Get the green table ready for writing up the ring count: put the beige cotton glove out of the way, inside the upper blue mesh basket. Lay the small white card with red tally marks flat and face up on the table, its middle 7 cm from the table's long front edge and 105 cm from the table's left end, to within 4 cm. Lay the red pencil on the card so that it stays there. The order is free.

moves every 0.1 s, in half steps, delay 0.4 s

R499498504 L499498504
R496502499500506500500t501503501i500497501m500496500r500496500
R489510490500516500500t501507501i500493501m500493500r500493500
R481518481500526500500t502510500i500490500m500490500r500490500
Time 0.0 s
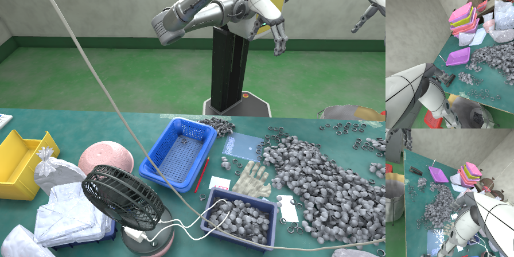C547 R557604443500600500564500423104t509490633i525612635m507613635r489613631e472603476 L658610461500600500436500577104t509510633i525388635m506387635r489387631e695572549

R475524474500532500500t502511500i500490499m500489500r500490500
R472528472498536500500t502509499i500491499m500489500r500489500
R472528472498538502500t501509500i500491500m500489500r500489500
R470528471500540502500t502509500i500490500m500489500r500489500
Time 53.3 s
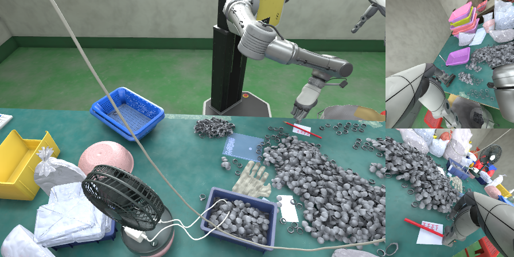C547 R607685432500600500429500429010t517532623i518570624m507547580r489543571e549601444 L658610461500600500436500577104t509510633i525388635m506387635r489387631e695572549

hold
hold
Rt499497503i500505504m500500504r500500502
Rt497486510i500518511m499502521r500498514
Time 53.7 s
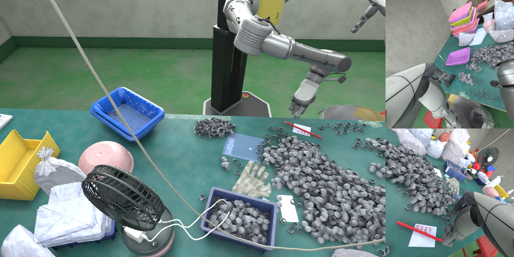C547 R605681432500600500429500429010t517532623i518570624m507547580r489543571e545597444 L658611461500600500436500577104t509510633i525388635m506387635r489387631e695572549

Rt494470512i502531512m498523544r498511542
R500498502t494465507i504535505m499557548r497542556
Rt495472500i506520500m501555531r498568543
Rt498486498i505510498m502540510r500558517
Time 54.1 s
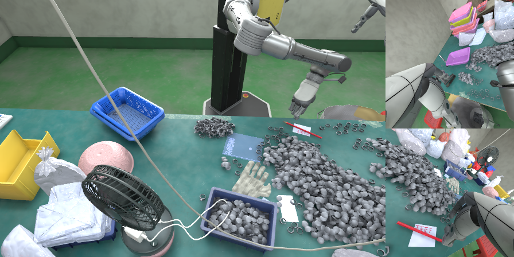C547 R605681432500600500429500430014t516530624i518573627m507547583r489543572e545597444 L658610461500600500436500577104t509510633i525388635m506387635r489387631e695572549

Rt499494498m501518500r502525501
Rm500509500r502510498
Rt500499500
hold
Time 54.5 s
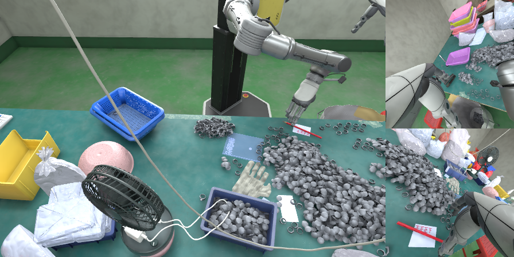C547 R605681432500600500429500429095t509493634i523609635m506600635r487594633e545597444 L658610461500600500436500577104t509510633i525388635m506387635r489387631e695572549

R495496503t501505501i500496501m500498500r500497500
R473494506t501509501i500492501m500494500r500493500
R444492508500498500500t502511501i500489501m500491500r500490500
R416488510t502511500i500489500m500490500r500490500
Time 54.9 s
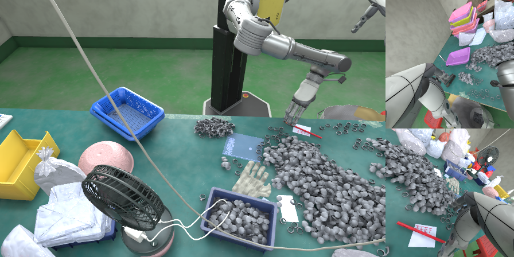C547 R605681432500600500429500430104t509490633i524612635m506613635r489612631e545597444 L658610461500600500436500577104t509510633i525388635m506387635r489387631e695572549

R397486513500498500500t502510500i500490500m500490500r500489500
R389484514500498500500t502510500i500490500m500489500r500489500
R389484514t502510500i500490500m500489500r500489500
R389484514502498502500t501509500i501491500m500489500r500495500
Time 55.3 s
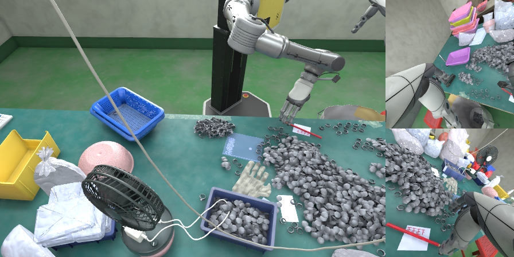C547 R597681433500600500430500429087t510500634i524602636m506605635r489604631e539596445 L658611461500600500436500577104t509510633i525388635m506387635r489387631e695572549

R389486514502496502500t500503500i500496500m500495500r500495500
R389486514t500503500i500497500m500495500r500496500
R387484514500498500500t500502500i500497500m500499500
R389484514t501511499i500492499m500496499
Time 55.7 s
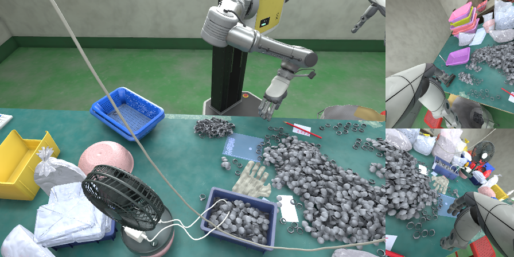C547 R574678435501600500431500428061t512513634i524589636m506592635r489590631e517591449 L658610461500600500436500577104t509510633i525388635m506387635r489387631e695572549

R387484514500498502500t500501500i500500499m500498500
R389484514500498502500i500502500m500499500
R389484514500498502500
R389484514500498500500
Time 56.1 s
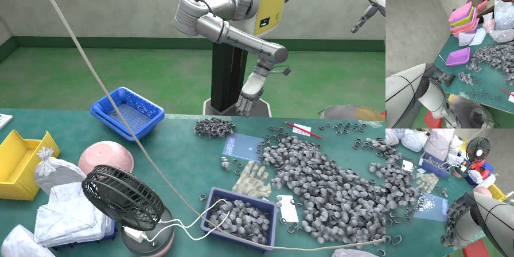C547 R551675438501600500433501426052t513517634i525584636m506586635r489586631e494586461 L658610461500600500436500577104t509510633i525388635m506387635r489387631e695572549

R389486514500496500500e429484615
R389486514e439490614
R389488514
R387492514
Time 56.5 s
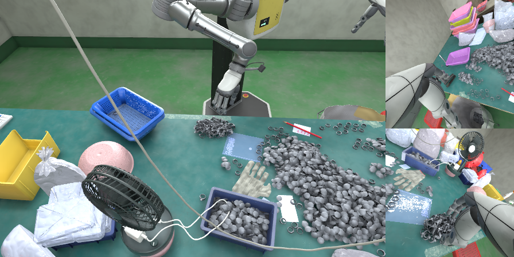C547 R527672440500600500434500425051t513518634i525584635m506585635r489586631e474581481 L658610461500600500436500577104t509510633i525388635m506387635r489387631e695572549

R387496514
R387498514e483486588
R387498516
R387498516e506464557
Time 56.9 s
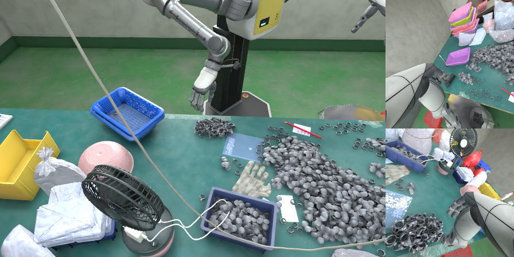C547 R504670442500600500435500424051t513517634i525584636m506585635r489586631e461578506 L657610461500600500436500577104t509510633i525388635m506387635r489387631e695572549

R388498516e522440529
R389498514e533432507
R395498513e536438489
R414496510e526458486
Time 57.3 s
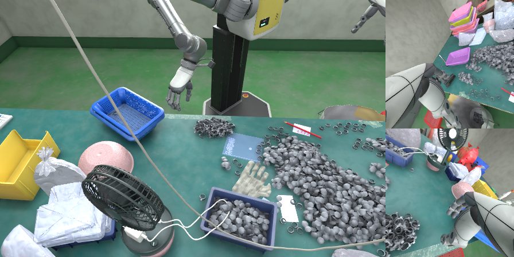C547 R480670445500600500435501424051t513517634i525584636m506585635r489586631e457574526 L658610461500600500436500577104t509510633i525388635m506387635r489387631e695572549

R436496509e518476485
R465498507e510490489
Re503498492
hold
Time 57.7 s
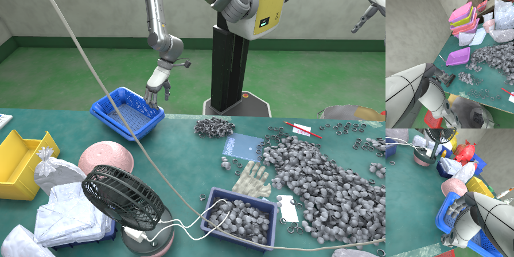C547 R458671447500600501435500424051t513517634i525584636m506585635r489586631e463561529 L658610461500600500436500577104t509510633i525388635m506387635r489387631e695572549

hold
hold
R500498502
R495504507
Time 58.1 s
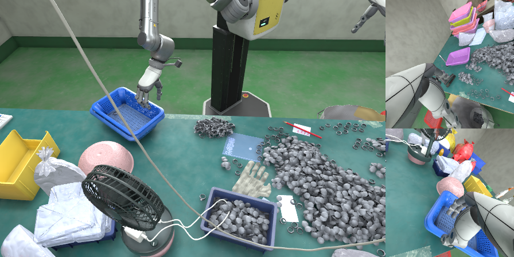C547 R451671448500600500435500424051t513517634i525584636m506585635r489586631e465557528 L658610461500600500436500577104t509510633i525388635m506387635r489387631e695572549

R486514516
R478524523e505498482
R474528526e505498479
R474528526
R474528526
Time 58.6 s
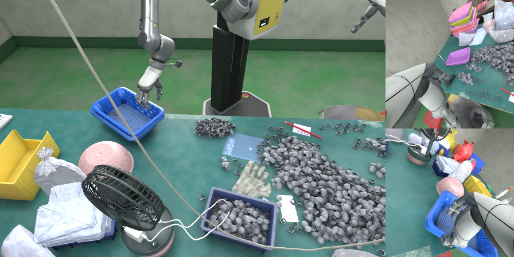C547 R451671448500600500435500424051t513517634i525584636m506585635r489586631e465558528 L658610461500600500436500577104t509510633i525388635m506387635r489387631e695572549

R476528529
R476528529e494512489
R476526527e496512485
R476524523
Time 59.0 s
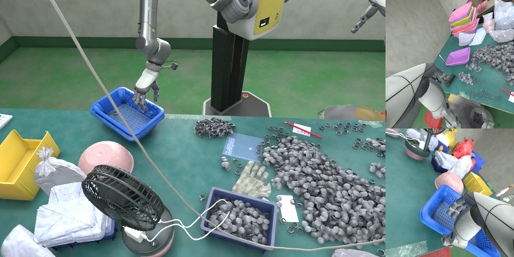C547 R446677453500600500435500424051t513517634i525584636m506585635r489586631e465558525 L658611461500600500436500577104t509510633i525388635m506387635r489387631e695572549

R484516516
R493506509
hold
hold
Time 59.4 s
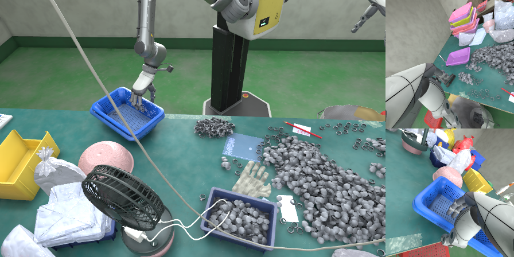C547 R441683458500600500435500424051t513517634i525584636m506585635r489586631e464561525 L658610461500600500436500577104t509510633i525388635m506387635r489387631e695572549

Rt501503500i500496500m500497500r500497500
Rt501507500i500493500m500493500r500493500
Rt502510500i500490500m500490500r500490500
Rt502511500i500489500m500489500r500489500
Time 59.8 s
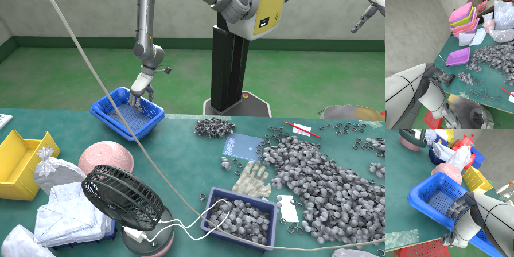C547 R438686460500600500435500424051t513517634i525584636m506585635r489586631e463562525 L658610461500600500436500577104t509510633i525388635m506387635r489387631e695572549

Rt502510500i500489500m500489500r500489500
Rt501508500i500494500m500495500r500495500
Rt500503500i500496500m500496500r500495500
Rt500498500m500499500
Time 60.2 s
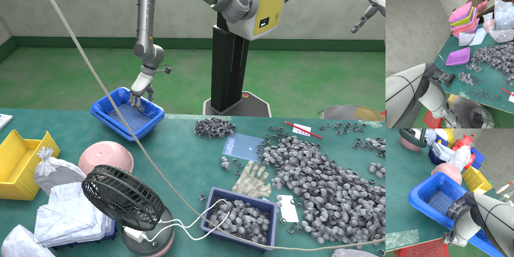C547 R439686460500600500435500424038t514523634i525578636m506578635r489579631e463562525 L658610461500600500436500577104t509510633i525388635m506387635r489387631e695572549

Rt500503499i500496499m500498499r500494500
Rt501510497i499494498m500497499r500495500
Rt501516495i499491497m500496498
Rt501515495i499491497m500496498r500497499
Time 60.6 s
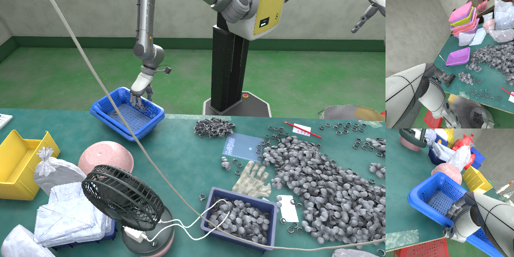C547 R439686460500600500435500424020t516532634i525568636m506569636r489569631e463562525 L658610461500600500436500577104t509510633i525388635m506387635r489387631e695572549

Rt501515495i499491497m500495498r500496499
Rt501514496i499491497
Rt501514496m500496499
R509498493500502500500t501514496r500496499
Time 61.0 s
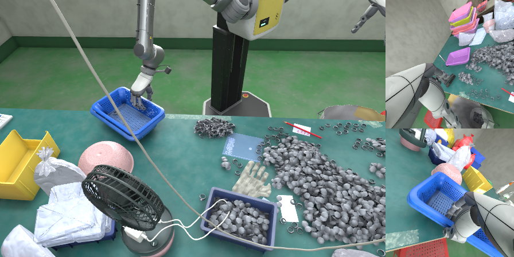C547 R439686460500600500435500424017t516533634i525566635m506567635r489566632e463562525 L658610461500600500436500577104t509510633i525388635m506387635r489387631e695572549

R526498472500508498500t501514496
R544498450500512498500t501514496
R556500437502514500500t500514496
R563500430502516500500t500514496
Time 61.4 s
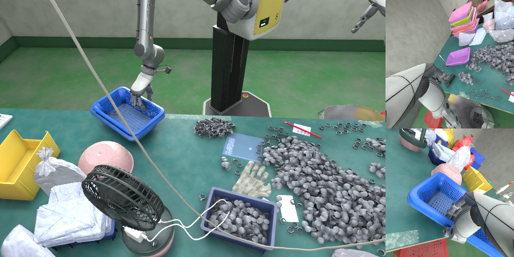C547 R439685460500600500435499424016t516534633i525566635m506567634r489565632e462563526 L658610461500600500436500577104t509510633i525388635m506387635r489387631e695572549

R563498430500516498500t500514496e502526442
R563498430500516498500t500514496e502530442
R561498428500516498500t500514496e507532436
R561498428500518498500t500514496e512534431
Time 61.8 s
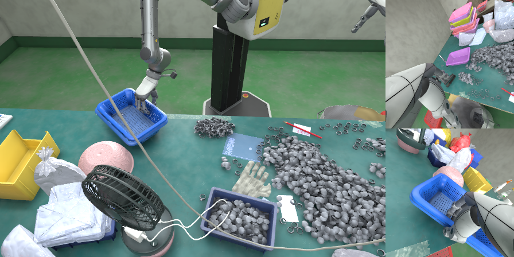C547 R446685450499600500429499429016t516534633i525566635m506566634r489564631e463564519 L658610461500600500436500577104t509510633i525388635m506387635r489387631e695572549

R559498426500520500500t500514496e516536430
R556498423498522500500t500514496
R552498423498524498500t500514496r500497499
R550496420500526498500t500514496
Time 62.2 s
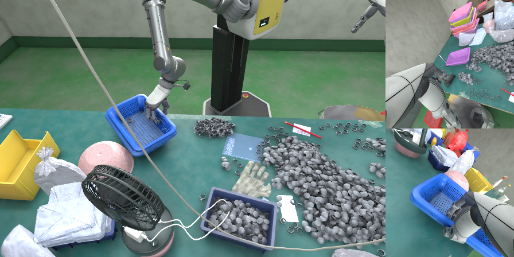C547 R459685435499600500421500438016t516534633i525566635m506566634r489564631e464570507 L658610461500600500436500577104t509510633i525388635m506387635r489387631e695572549

R550498420500528500500t500514496
R548498420500530500500t500514496
R548498422498530500500t500514496
R546498424498532500500t500514496
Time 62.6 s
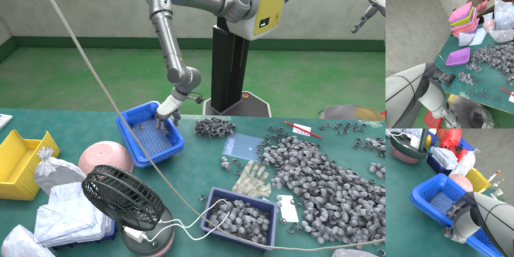C547 R470685419500600500412500452016t516534633i525566635m506566634r489564631e468577492 L658611461500600500436500577104t509510633i525388635m506387635r489387631e695572549

R541498427498536500500t500514496
R538498433498538500500t500514496e574546426
R535498438498538500500t500514496
R534498446498540500500t500514496
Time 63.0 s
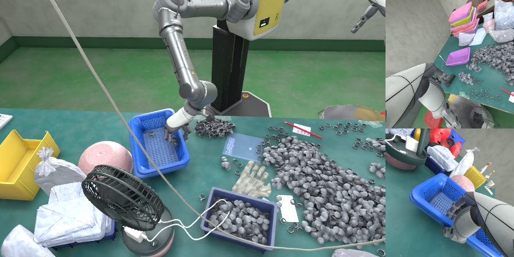C547 R480685402500600501404500473016t516534633i525566635m506566634r489564631e477586476 L658611461500600500436500577104t509510633i525388635m506387635r489387631e695572549

R532500458498540500500t500514496
R533500466498538500500t500514496
R532498474498538500500t499514496r500496498
R527498482498534500500t499514496
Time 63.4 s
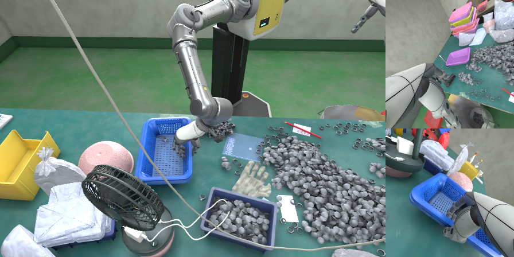C547 R488685387500600500400500500016t516534633i525566635m506566634r489564631e491595462 L658610461500600500436500577104t509510633i525388635m506387635r489387631e695572549

R522500487498528500500t499514496i499492498
R513500494498518500500t499514496r500497499
Rt499514496
Rt499514496
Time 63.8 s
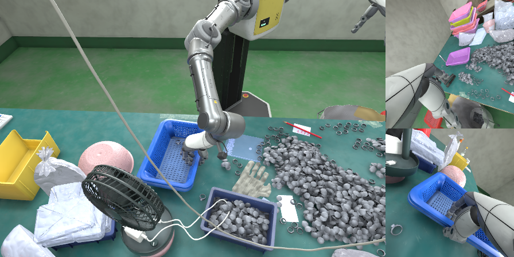C547 R495685379499600501404499528016t516534633i525565635m506566635r489565631e506605452 L658610461500600500436500577104t509510633i525388635m506387635r489387631e695572549

R499496504t499514496i499493498m500497499
Rt499513496
Rt500507499i499497499m500499500r500498499
Rt500499500i500499500m499500500r500499500
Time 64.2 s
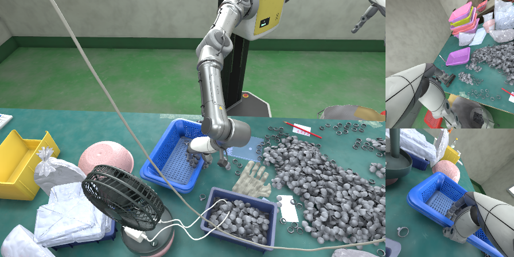C547 R498686376499600500409499541016t516533634i525565635m506566635r489565631e514610449 L658611461500600500436500577104t509510633i525388635m506387635r489387631e695572549

Ri500501500m500501500r500501500
hold
Rt500500499i500501500m500501500r500502500
Ri500501500m500502500
Rt499496500i500506500m500506500r500505500
Rt498491500i500513499m500509500r500511500
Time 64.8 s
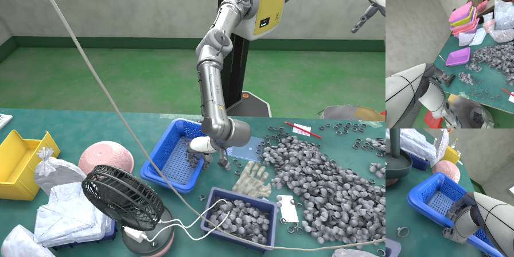C547 R498686376499600500409499541019t515531634i525566636m506567635r489566631e514610449 L658610461500600500436500577104t509510633i525388635m506387635r489387631e695572549

Rt498488501i500514500m500512501r500512500
Rt498490500i500511500m500511500r500512500
Rt499495500m500507500
Rr500504500
hold
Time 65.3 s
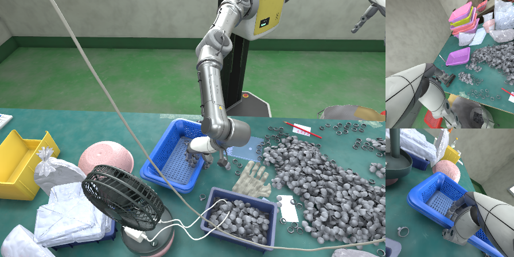C547 R498686376500600500409500541029t515527633i525573635m506573635r489572631e514610449 L658610461500600500436500577104t509510633i525388635m506387635r489387631e695572549

hold
R499482504
R499456504
R503434505500496500500
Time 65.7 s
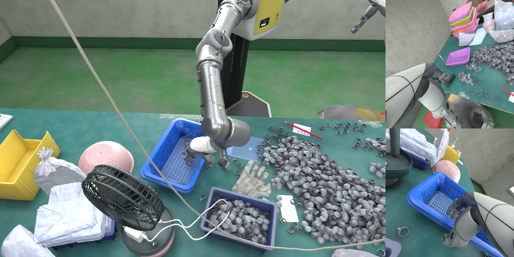C547 R498686376500600500409500541049t513518634i525583635m506584635r489584631e513610449 L658610461500600500436500577104t509510633i525388635m506387635r489387631e695572549

R510424503500490500500
R518438503500482500500t500501500i499499500m500499500
R524466502500472498500
R531490498500464500500t500503500m500499500r500499500
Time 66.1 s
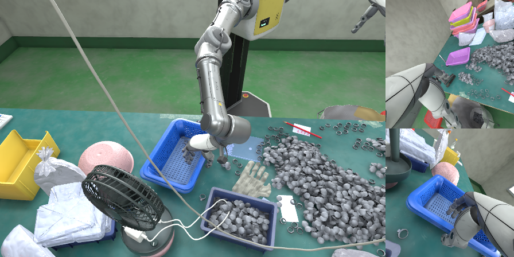C547 R498680376500600500409500541050t513518634i525583635m506584635r489584631e513607449 L658611461500600500436500577104t509510633i525388635m506387635r489387631e695572549

R531498498500460500500t500507500i500497500m500499500
R533498499500460500500t500501500i501500500m500500501
R532498501500462500500m500499500
R532498501500462500500i500501500r500499500
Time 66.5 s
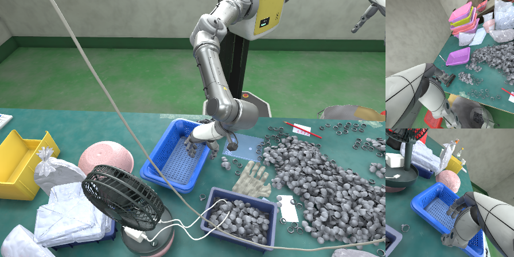C547 R502671376500600500403500526048t513518634i524583635m506583635r489584631e508599451 L658610461500600500436500577104t509510633i525388635m506387635r489387631e695572549

R530498500500462498500i500499500
R531498498500462498500t500501500r500499500
R531496498500462500500t500506500i500497500m500498500
R532496501500462500500t500500501i499500500m500500501r500499500
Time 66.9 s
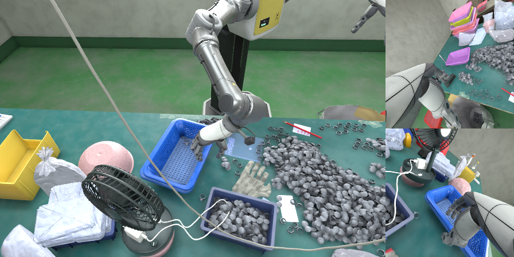C547 R508671375499600500400499498045t514520634i525582635m506582635r489583631e505595454 L658610461500600500436500577104t509510633i525388635m506387635r489387631e695572549

R532498501498462500500t500505500i499497500m500498500
R530498500498462498500t500498500i500499500m500499500r500499500
R531498498500460498500t500499500r500499500
R529498498500462500500t500498500r500499500
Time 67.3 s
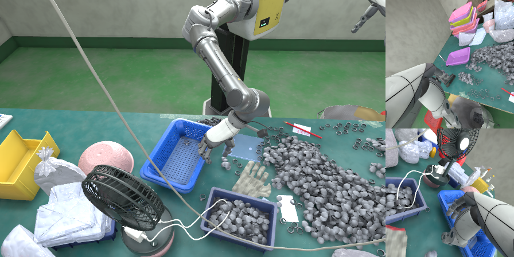C547 R515671374499600500405500470041t514523634i525580635m506581635r489582631e502593456 L658610461500600500436500577104t509510633i525388635m506387635r489387631e695572549

R530498500500462500500r500499500
R532498501500462500500t500501500m500499500r500499500
R533500499498462498500
R534510491498462498500
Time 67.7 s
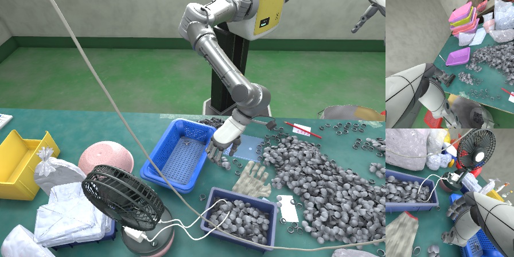C547 R521671373500600500417500444041t514522634i525579635m506580635r489581631e498591458 L658610461500600500436500577104t509510633i525388635m506387635r489387631e695572549

R535526479500462500500e518510488
R539544467500462500500
R545556456498462498500
R541558457498466498500
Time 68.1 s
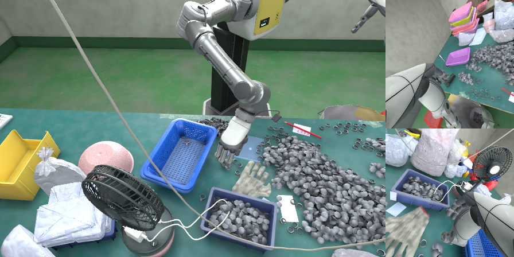C547 R528672372500600500435500424040t514523634i525579635m506579635r489580631e496591459 L658610461500600500436500577104t509510633i525388635m506387635r489387631e695572549

R531548466498474500500
R519530481498482500500
hold
hold
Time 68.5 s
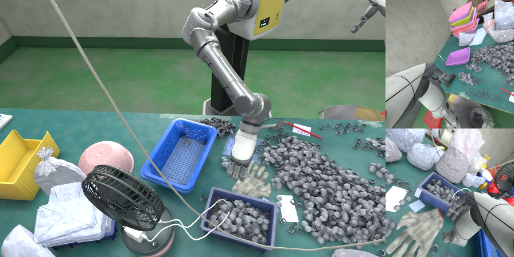C547 R537682365500600501459501409040t514523634i525579635m506579635r489580631e501595455 L658611461500600500436500577104t509510633i525388635m506387635r489387631e695572549

hold
hold
hold
R502520502
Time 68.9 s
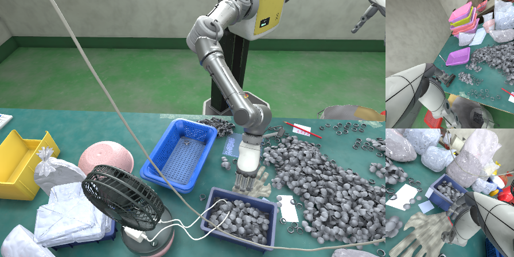C547 R540688361499600501469500405040t514523634i525579635m506579635r489580631e505600453 L658610461500600500436500577104t509510633i525388635m506387635r489387631e695572549

R501540504
R501548506
R499540504
R499530504
R499522504t500501500i500499500m500498500r500498500
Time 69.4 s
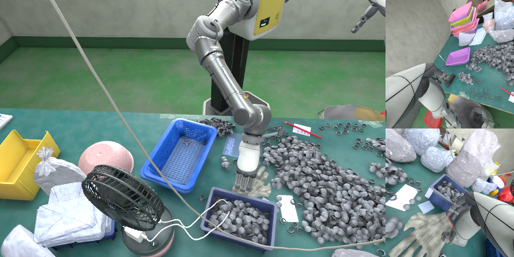C547 R540689360500600500469500405040t514523634i525579635m506579635r489580631e506601452 L658610461500600500436500577104t509510633i525388635m506387635r489387631e695572549

R500510502t500502500m500499500r500497500
R500504500t501513497i499494499m500497499r500494500
R498504498t503529492i499485497m500492498
Rt505540484i498477493m500488496r500496500
